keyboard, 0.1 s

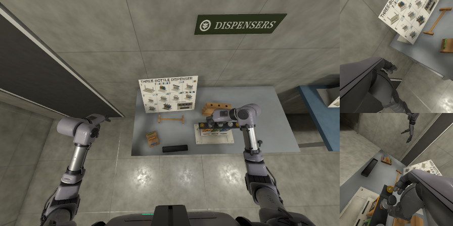R 284 704 207, 1 100 0, -99 0 15, 39, tips 15 20 124, 23 74 126, 5 74 126, -11 40 65, -27 38 58. L -411 677 166, -22 95 -23, -24 -28 -93, 96, tips 15 12 123, 26 -105 124, 5 -106 125, -16 -106 122, -40 -102 103. Base. Camera 917, 0 93 36, 100 0 0

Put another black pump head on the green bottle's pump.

R> d21 r3 e6 z3 ring 0 0 1
